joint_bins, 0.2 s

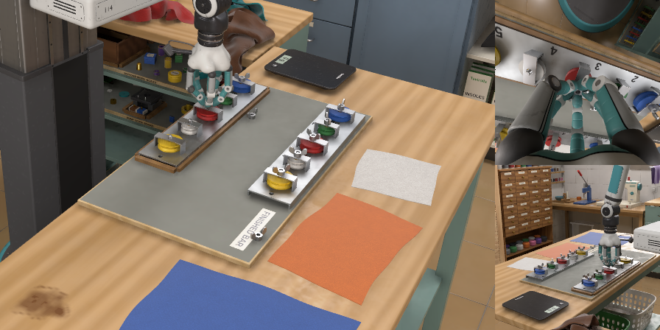R joints -6 27 138 1 15 -58, 398 40 76, 0 0 -100, 45 89 0, 12, tips 0 -11 144, 11 -5 145, 9 12 146, -10 13 147, -12 -6 146. Torso joints 806. Camera 1429 -1388 997, -45 72 -53, 82 57 7

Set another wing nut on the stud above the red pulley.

127 128 129 128 127 129 0 128 128 128 128 128 128 128 128 128 128 128 128 128 128 128 128
